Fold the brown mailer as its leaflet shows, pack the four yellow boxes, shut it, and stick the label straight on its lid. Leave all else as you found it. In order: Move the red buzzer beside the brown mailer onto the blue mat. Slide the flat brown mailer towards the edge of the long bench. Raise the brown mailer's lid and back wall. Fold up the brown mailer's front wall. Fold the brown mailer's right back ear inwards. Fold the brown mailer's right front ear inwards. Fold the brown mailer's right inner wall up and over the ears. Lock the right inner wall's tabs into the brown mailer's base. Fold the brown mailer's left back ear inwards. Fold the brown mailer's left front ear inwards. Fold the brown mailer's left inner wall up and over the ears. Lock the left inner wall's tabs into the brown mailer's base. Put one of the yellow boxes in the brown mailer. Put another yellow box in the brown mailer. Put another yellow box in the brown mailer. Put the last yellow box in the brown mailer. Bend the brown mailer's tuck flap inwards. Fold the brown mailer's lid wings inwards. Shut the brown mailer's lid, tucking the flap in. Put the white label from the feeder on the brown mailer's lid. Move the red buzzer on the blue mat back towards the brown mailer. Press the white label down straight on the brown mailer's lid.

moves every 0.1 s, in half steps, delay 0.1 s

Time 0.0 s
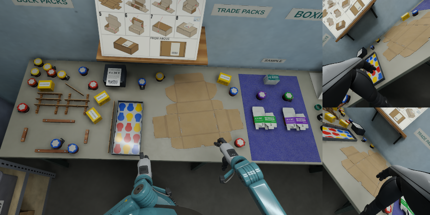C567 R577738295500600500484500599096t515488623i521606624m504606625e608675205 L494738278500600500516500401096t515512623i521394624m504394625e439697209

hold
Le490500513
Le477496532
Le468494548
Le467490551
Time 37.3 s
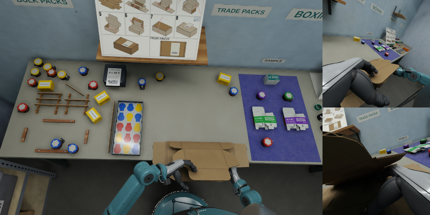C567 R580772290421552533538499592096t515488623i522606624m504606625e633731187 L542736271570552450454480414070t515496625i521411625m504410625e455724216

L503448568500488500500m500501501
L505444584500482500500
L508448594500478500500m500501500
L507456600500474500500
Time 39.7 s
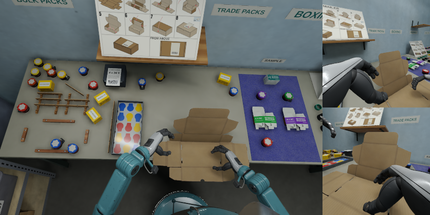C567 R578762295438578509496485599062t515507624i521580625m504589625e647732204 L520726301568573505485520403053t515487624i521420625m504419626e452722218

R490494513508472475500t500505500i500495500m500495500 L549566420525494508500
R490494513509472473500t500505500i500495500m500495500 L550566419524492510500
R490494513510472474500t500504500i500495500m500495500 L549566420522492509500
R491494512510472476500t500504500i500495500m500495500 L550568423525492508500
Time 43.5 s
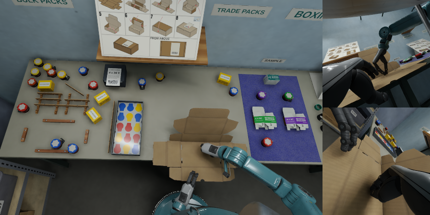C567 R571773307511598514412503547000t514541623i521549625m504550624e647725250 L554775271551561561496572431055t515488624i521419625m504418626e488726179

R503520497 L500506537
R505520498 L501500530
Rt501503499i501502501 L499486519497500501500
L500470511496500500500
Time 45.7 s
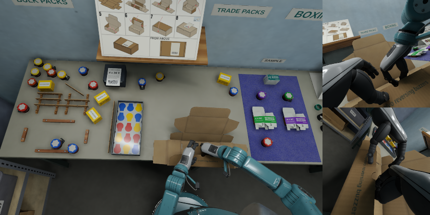C567 R571773308510598515412502548000t513539623i521548624m504550624e647725250 L554762304550578537495546411055t518488624i521419625m504418626e502736198

Lt494490499
hold
Lt493490499
hold
Ri501503501
Lt493491499
hold
Lt492491499
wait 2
L499502497t492490499
L499494482
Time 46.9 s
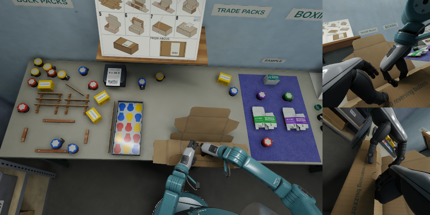C567 R571773308510598515412502548000t513539623i522548623m504550624e647725250 L554762304550578537495546411055t516488624i521419625m504418626e502736198

Ri501503502 L500486457t493492499
L502486436506500502500t496497500
Ri501504502 L505506433507498503500t499501500
L507524445507496505500t501503500
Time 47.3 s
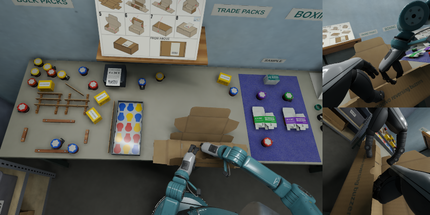C567 R571773308510598515412502548000t513539623i522547624m504550624e647725250 L554759296549578539495547412046t509480624i521419625m504418626e502733189

L507522466505498504500t503504500e491486473
Lt505506501e472500500
Lt505506501e462508515
Le460510519
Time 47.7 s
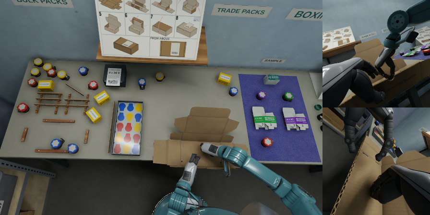C567 R571773308510598515412502548000t513539623i522547624m504550624e647725250 L555762288546578543495550414051t512484624i521419625m504418626e500729182

Le460510520
Rt500502499 Le456508523
Le455506527
Le452506533
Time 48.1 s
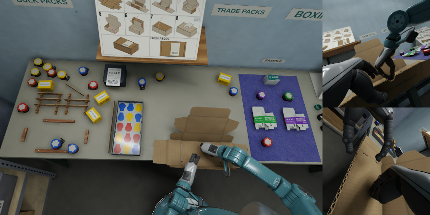C567 R571773308510598515412502548000t513539623i522547624m504550624e647725250 L555762288546578543495550414055t515488625i521419625m504418626e492731186

L500502500e448506538
Le445506545
Le442502554
R506514491t501501500i502506502m500501501 L505508504497496503500e457504558
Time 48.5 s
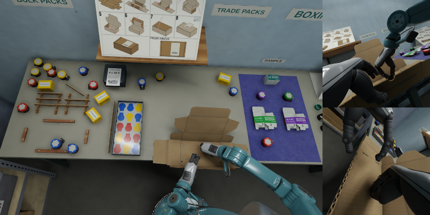C567 R571773308510598515412502548000t513539623i522547624m504550624e647725250 L555762288546578543495550414055t515488625i521419625m504418626e481732194

R510502491t501491501i502515504m500511502 L517526511488490513500
R518486492496502500500t501478501i501528503m500518501 L526540517482484519500
R532470491491510507500t501474501i501527502m501521500 L527542517481484520500
R544462492488518513500t501482500i499522499m500520499 L522538515484488517500e550516526
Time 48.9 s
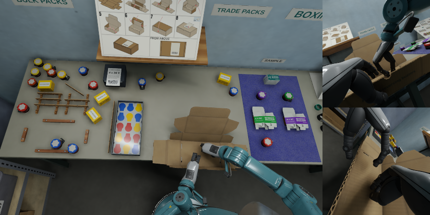C567 R573772307511599513412503548015t513530624i523560627m504560626e649724250 L558767290538583540497544410055t515488625i521419625m504418626e481735203

R549472490484522517500i499510499 L514536514489494511500e525510529
R551482490481524520500t500498500m500506500 L506534511494498504500e508504523
R551488490479526520500 L501528507496500500500
R552490488481526520500t500501500i499499499 L499518502494500500500
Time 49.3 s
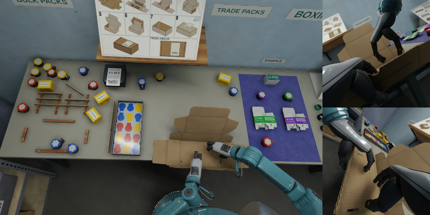C567 R582766304500600502420499560052t514513624i522581626m504579625e658722245 L560775293528589535499537407055t515488625i521419625m504418626e488737209

R552490488481526520500 L498514499489500500500
R554492489481526520500t501501500 L499512502483500500500
R551492490480526522500 L499508504476500501500
R550494494480526522500 L499508504468500500500
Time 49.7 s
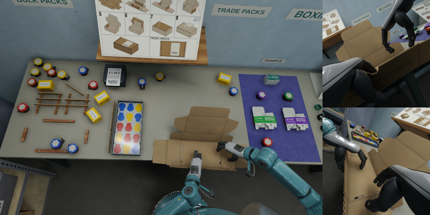C567 R593764301484598489434497575051t514514624i521580625m504579625e667718237 L561776293528591531499532405055t515488625i521419625m505417624e488737211

R548496500482524523500 L499506504463500500500m499502502
R543498506484524524500 L499508504461500502500
R539500511486526525500 L499510504461500500500t500500499e505502552
R537502515488526525500 L499512502464502499500m498501503e496498554
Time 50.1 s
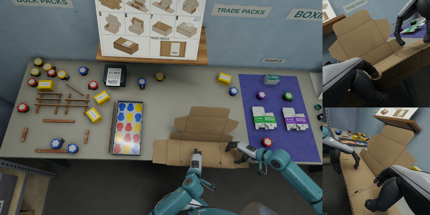C567 R602762300465592482449497586050t515514624i521580625m504579625e674714230 L561774294528595512500512401055t515488625i521419625m505418624e490738218

R535504520490524526500 L499514497472502500500e493496545
R532504523491524527500 L499516493480502501500e493496527
R529506524491524529500 L499520493487500501500e495498513
R528508526491524529500 Lm499500503
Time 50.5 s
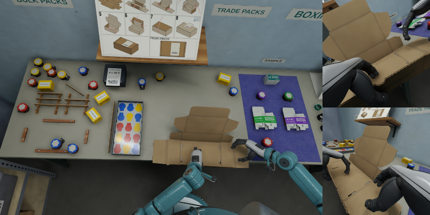C567 R608762304445582483466496594050t515514624i521580625m504579625e676713226 L561772294528596497499497400055t515489624i521419625m504419625e489737227

R527508530493526527500 Lt500499501
R527508530493526527500 Lm499499503
R525508529493526527500 Lt501499501
R517514533491524527500
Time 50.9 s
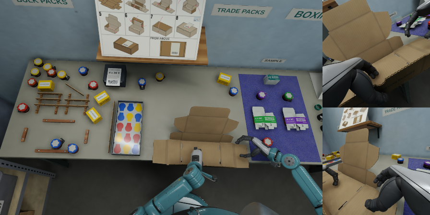C567 R613763310427567491484496599050t515514624i521580625m504579625e673716224 L561772295528596497499497400055t515489624i521419625m504419625e489737228

R501522541493520523500 Lm499498503
R489528545495514517500
R481524538499508508500
R481516525
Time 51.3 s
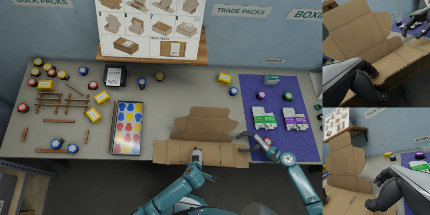C567 R614766318416554499499500600050t515514624i521580625m504579625e665723226 L561772295528596497499497400055t516488625i521419625m504419625e489737228

R489508511 Lt500499499m499497502
hold
R500502500
hold
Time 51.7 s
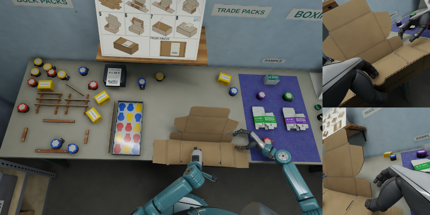C567 R612768321415553501500499600050t515514624i521580625m504579625e662724229 L561772295528596497499497400054t516488624i521419625m504419625e489737228

Lt499500500m499497502
hold
R496502500
R481506499500502500500e502500501 Lm499497503
R470508490500504500500e502502490
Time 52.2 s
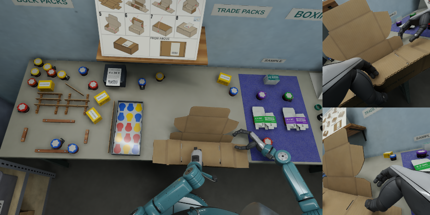C567 R611769321415553501501499600050t515514624i521580625m504579625e662724228 L561772294528596497499497400055t515488624i521419625m504418625e489737228

R471508469500506500500 Lt500500501m499496503
R477506450
R480504438
R476502437i500499500 Lt500499500
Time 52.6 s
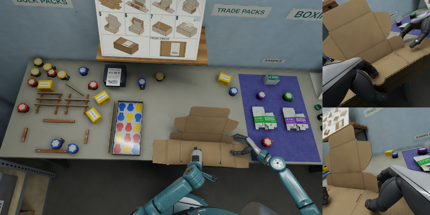C567 R605770313415553504504499600051t515514624i521581625m504579625e663725223 L561772294528596497499497400055t515489625i521419625m504418625e489737228

R465502441
R452502453i500497500 Lm498496503
R441500470
R436500487
